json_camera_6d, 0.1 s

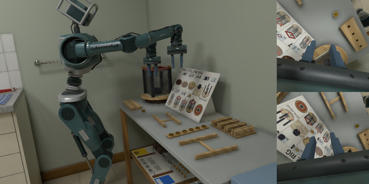R 233 -155 1390, 8 97 23, -100 7 6, 36. L 99 -118 1571, 8 97 23, -84 -6 54, 36. Base. Camera 1251, -8 -97 -23
{"right": {"position": [0.233, -0.155, 1.390], "rotation": [-0.042, 0.233, -0.971, -0.996, 0.068, 0.059], "gripper": 0.036}, "left": {"position": [0.099, -0.118, 1.571], "rotation": [-0.533, 0.243, -0.811, -0.842, -0.056, 0.536], "gripper": 0.036}, "base": [0.000, 0.000, 0.000]}

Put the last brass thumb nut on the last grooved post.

{"right": {"position": [0.233, -0.155, 1.390], "rotation": [-0.042, 0.233, -0.971, -0.996, 0.068, 0.059], "gripper": 0.036}, "left": {"position": [0.078, -0.079, 1.570], "rotation": [-0.271, 0.241, -0.932, -0.959, 0.013, 0.283], "gripper": 0.036}, "base": [0.000, 0.000, 0.000]}
